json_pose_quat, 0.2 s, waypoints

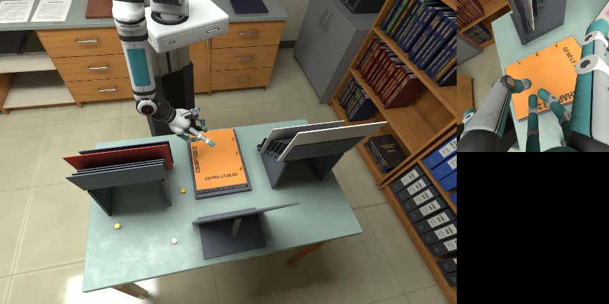R 432 -85 180, 32 63 -71, -9 -72 -69, 19, tips 0 -17 147, 110 -36 131, 10 13 146, -10 14 147, -113 -36 129. Base. Camera 990 -401 978, -43 37 -82, 56 83 8
{"arm": {"position": [0.432, -0.085, 0.180], "rotation": [0.359, -0.918, 0.100, -0.136], "gripper": 0.019, "thumb": [0.000, -0.017, 0.147], "index": [0.110, -0.036, 0.131], "middle": [0.010, 0.013, 0.146], "ring": [-0.010, 0.014, 0.147], "little": [-0.113, -0.036, 0.129]}, "base": [0.000, 0.000, 0.000]}

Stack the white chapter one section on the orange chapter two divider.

{"arm": {"position": [0.464, -0.064, 0.216], "rotation": [0.320, -0.938, 0.032, -0.129], "thumb": [0.000, -0.018, 0.147], "index": [0.114, -0.037, 0.128], "middle": [0.011, 0.014, 0.146], "little": [-0.112, -0.036, 0.130]}, "base": [0.000, -0.001, 0.001]}
